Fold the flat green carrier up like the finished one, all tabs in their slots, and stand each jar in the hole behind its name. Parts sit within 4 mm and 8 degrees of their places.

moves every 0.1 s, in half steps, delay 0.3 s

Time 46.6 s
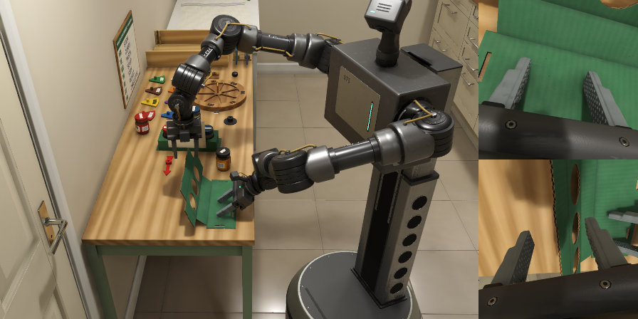C536 R448743586499600502599501512058e481656634 L474783564424565501501500600061e528701508

R484494522504460502500 L508488501500504496500
R484496522504458504500 L513478509500504502500
R486494523504458504500 L522476520501502510500
R490498523504458504500 L535488532500500518500
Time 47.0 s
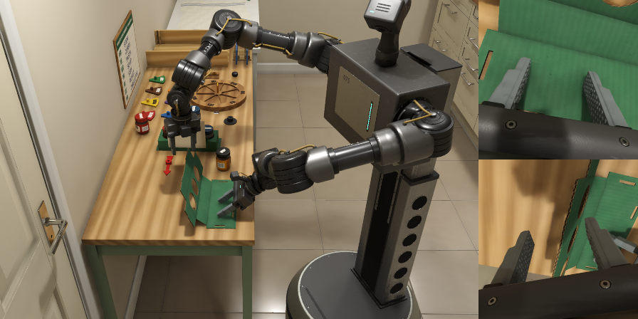C536 R445741591496600503591502542058e482652636 L475783564425566501502500600061e528700507

R488502523504460504500 L538496538500500522500
R486508521504460504500e496510520 L538500538500500522500
R486510519504460502500 L533504532500500518500
R488516519504460502500 L522516520501500512500
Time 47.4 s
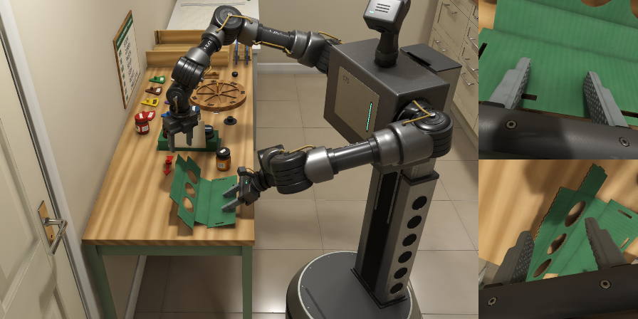C536 R442740596492600504575503566058e482649638 L480779568420559502503500600061e528701508

R488518519504460504500e495516524 L511524509
R490522517504460504500e493524525 L502530502
R490526517504460502500e496520522 L500528500
R490530515504458502500e498512518
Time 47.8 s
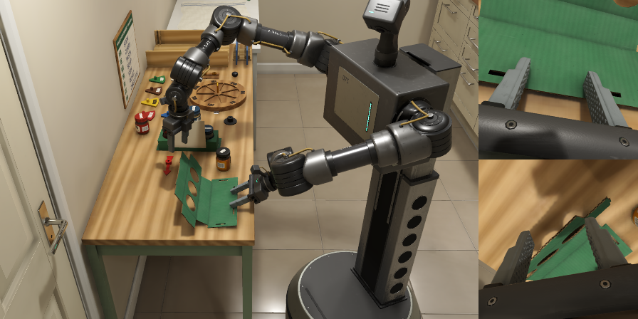C536 R439742599489599504554503584058e482651642 L485781574414550503503500600061e529708514

R491536513504458504500e496516516
R491538511504460504500e496524522
R491536511504464502500e496528522
R493530509502470502500
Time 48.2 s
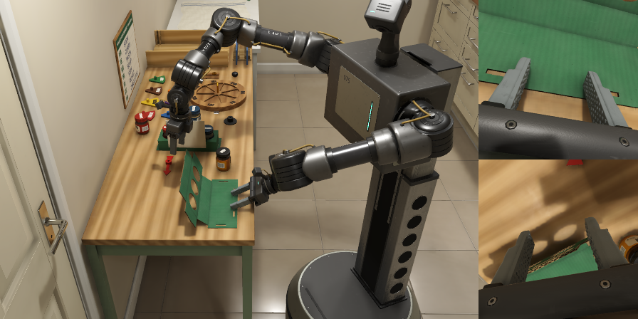C536 R438746602486599503532502595058e481654646 L486782574412548502503500600061e529707517

R493522505502478500500
hold
hold
hold
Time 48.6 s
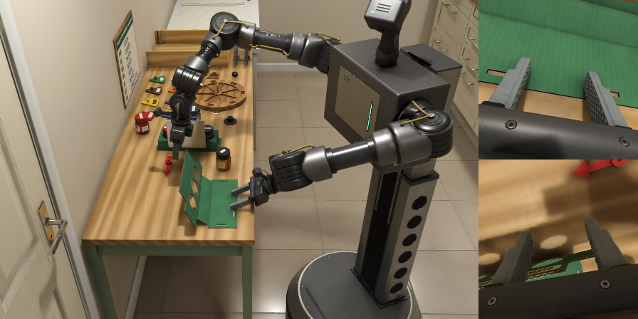C536 R437753605483599501506500600058e480659649 L486782574412548502503500600060e529707517

hold
hold
hold
R498502502
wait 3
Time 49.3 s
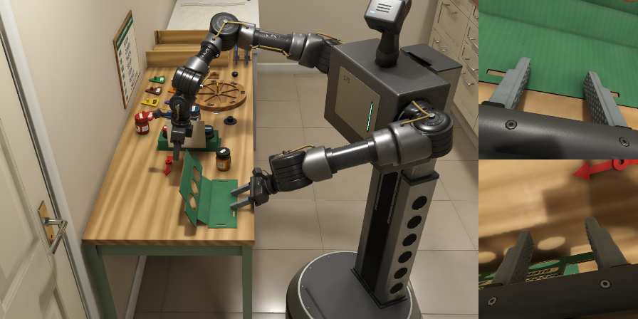C536 R437754605483599501503499600058e480659649 L486782574412548502503500600061e529708517

R514522497499498494500
R532540497499498490500
R549544497499498486500
R555530498499498488500
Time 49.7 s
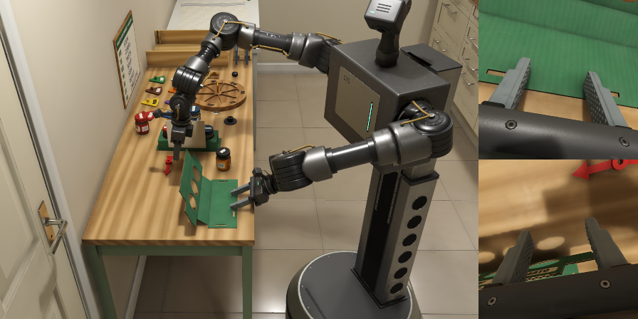C536 R437754605483599501503499600058e480659650 L486782574412548502503500600061e529708517

R561520498499498488500
R562514499499500490500
R564510501499500490500
R564510501501500490500
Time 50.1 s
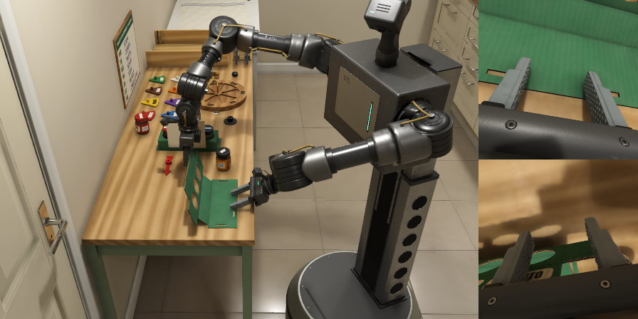C536 R447761605491600500501500600058e479663651 L485782574412548502503500600061e529708517

R562510499501500492500e501498508
R559512498501500494500e501498508
R558518500e501504510
R556526500e499512508
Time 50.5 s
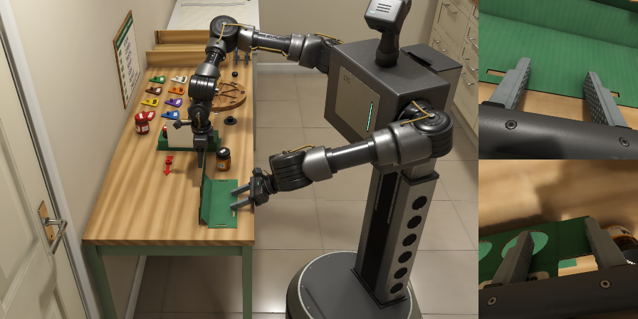C536 R460762605497600500501500600058e480664655 L486782574412548502503500600060e529707517

R548532499
R538534498
R520526498
R506512499498500498500
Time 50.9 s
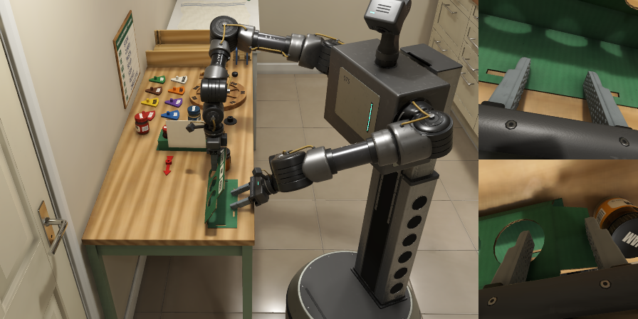C536 R470765604499600500501500600058e480665656 L486782574412548502503500600061e529708517

hold
hold
R502514496500500498497
R509526495500500498496
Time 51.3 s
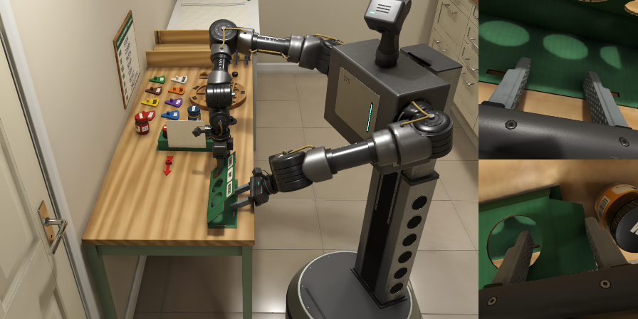C536 R476769604499600500501500600058e479668655 L485782574412548502503500600061e529708517

R511534493
R509532493
R507530493
R507528493
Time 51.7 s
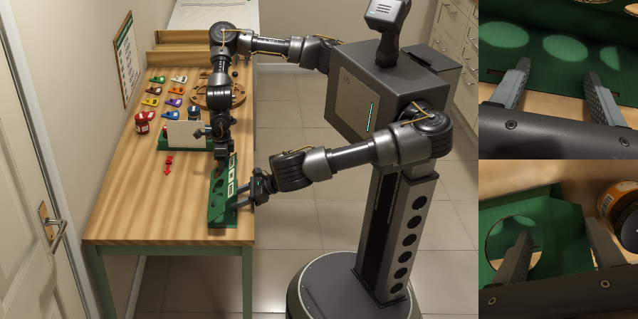C536 R477772604500600500501500600058e479669655 L486782574412548502503500600061e529708517

R505524490500500502497
R503522488
R501514492500500500497
hold
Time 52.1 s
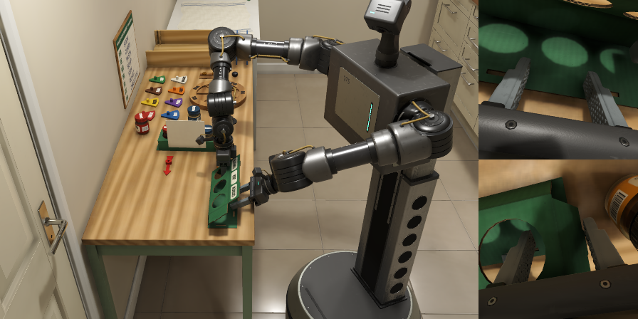C536 R479777602500600500501500600052e478673653 L486782574412548502503500600061e529708517

R496504498500500500497
hold
R496504498500500500497
hold
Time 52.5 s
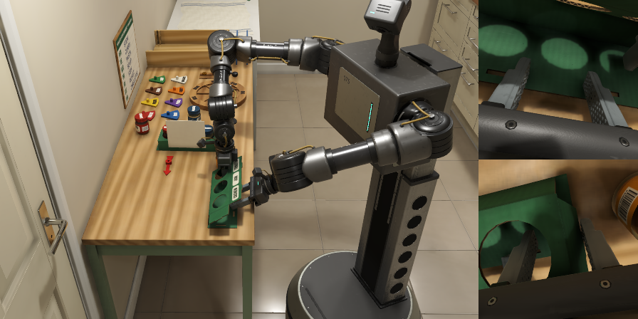C536 R480779601500600500501500600046e478675651 L486782574412548502503500600061e529708517

R496502500500500500497
hold
R498502500500500500497
hold
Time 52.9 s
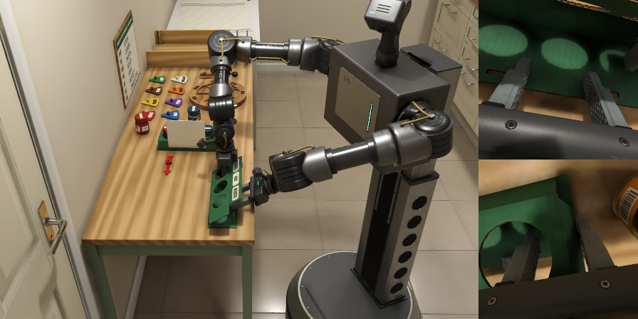C536 R480780601500600500501500600040e478675651 L486782574412548502503500600061e529708517

R498504500500500500497
hold
R498502500500500500497
hold
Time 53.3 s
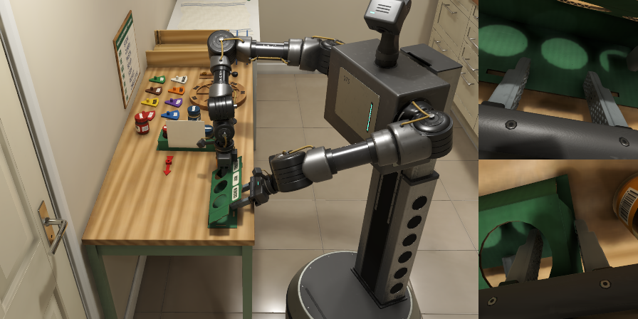C536 R479779601500600500501500600037e478675651 L486782574412548502503500600061e529708517

R498502500498500500497
hold
R498502500500500500497
hold
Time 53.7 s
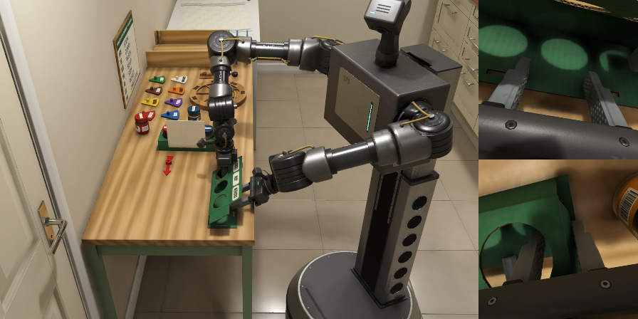C536 R479780601500600500501500600029e478675651 L486782574412548502503500600061e529708517

R498502500500500500497
hold
R498502502498500500497
hold
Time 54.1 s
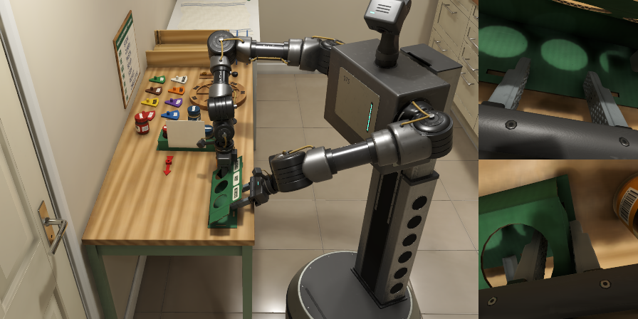C536 R479780601500600500502500600024e478675651 L485782574412548502503500600061e529708517

R498504502500498500500
hold
hold
hold
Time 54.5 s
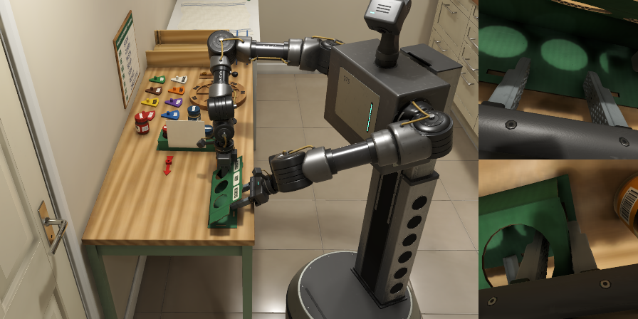C536 R479779601500600500502500600023e478676651 L485782574412548502503500600061e529708517

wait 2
R492510501
R488518503500500500500
R486524503502500500497
R486524501
R488524499
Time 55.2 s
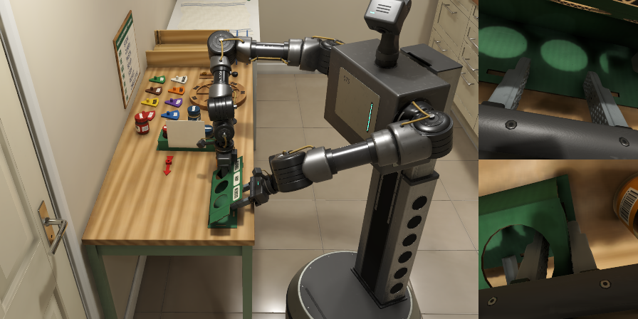C536 R479780601500600500501500600022e478676651 L485782574412548502503500600061e529708517

R492520499
hold
R498502500 L496502500500500500500
L496502500
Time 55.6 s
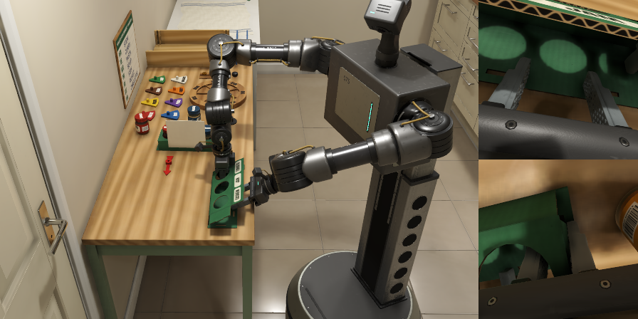C536 R477783602500600501502499600021e478679650 L486782574412548502503500600061e529708517

R498502500500500500497
R498502500500500500500
R500502500502500500497
R500502500502500500505 L500506498
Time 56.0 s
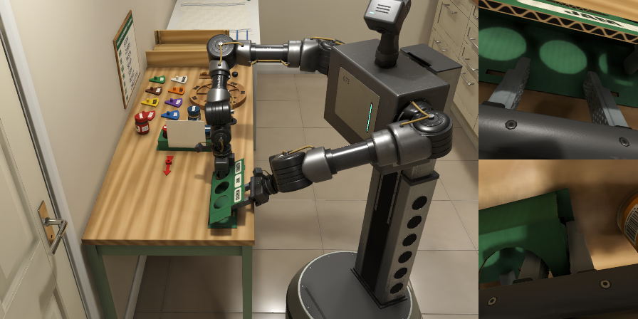C536 R477784602500600501501499600019e478679650 L485782574412547502503500600061e529708517

L498514498
R500500500 L500520500
R502494498
R502486498
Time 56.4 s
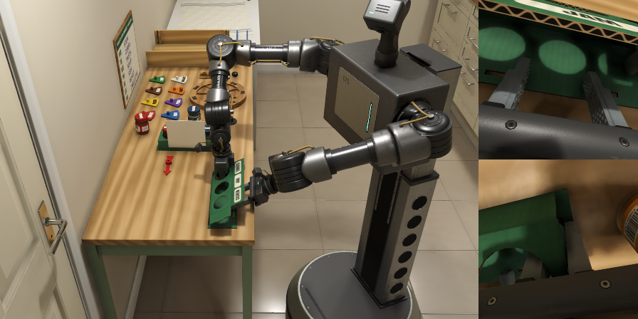C536 R477784602501600501501499600016e478679650 L485782574412547502503500600061e529708517

R502482496
R500484496498500502500
hold
R498498498
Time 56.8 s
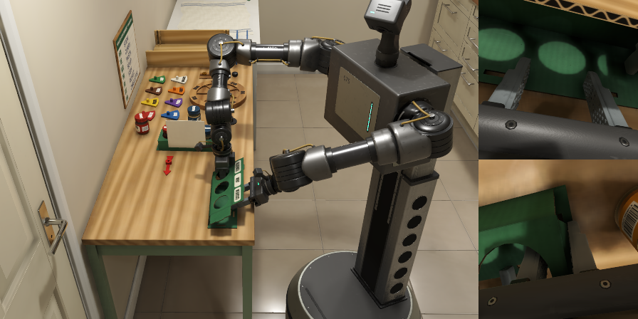C536 R478783602501600501501499600022e478678650 L485782574411545502502500600061e529708519

L500520498
hold
R498502500500500500497
hold
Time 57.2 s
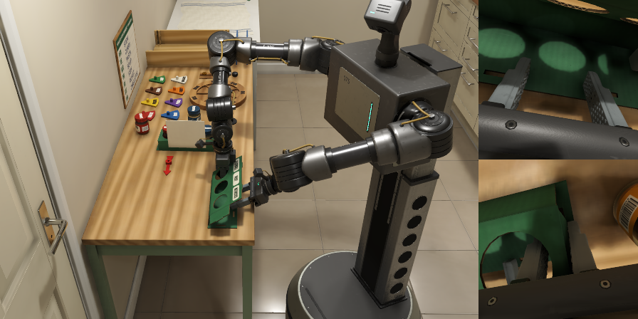C536 R478780601500600500501500600022e478676651 L485782574411545502502500600061e529708519

R498502500500500500497
hold
R498502500500500500497
hold
R498502498500498500497
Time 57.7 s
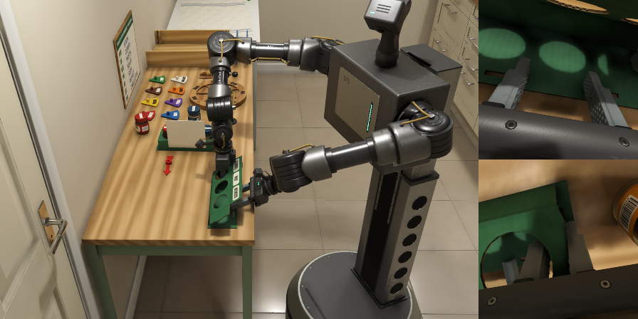C536 R478780601500600501501499600018e478676651 L485782574411545502502500600061e529708519

R498502498500498500497
hold
R496506500
R494514499502500500500
R492522501
R492528501
R490526501502500498497
R492524499502500500497
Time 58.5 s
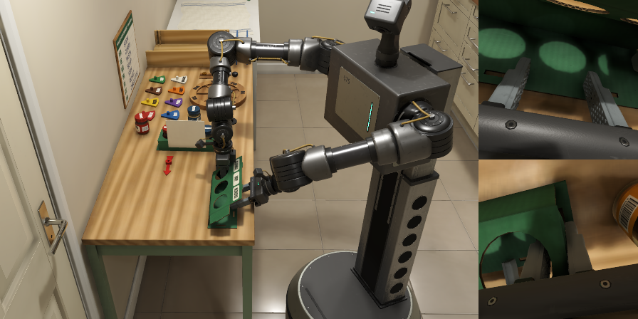C536 R478780601500600501501499600017e478677650 L485782574411545502502500600061e529708519

R494520499500500500497
R496516498500500500497
R496514498500500498497
hold
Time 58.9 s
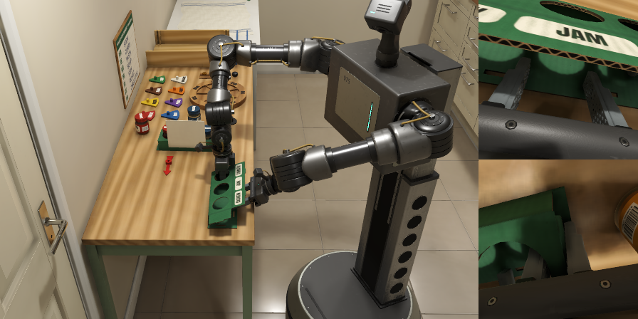C536 R477784602500600503502497600015e478679649 L485782574411545502502500600061e529708519

R496514500500500498497
hold
hold
R496514498501500494500 L498520498501500492497
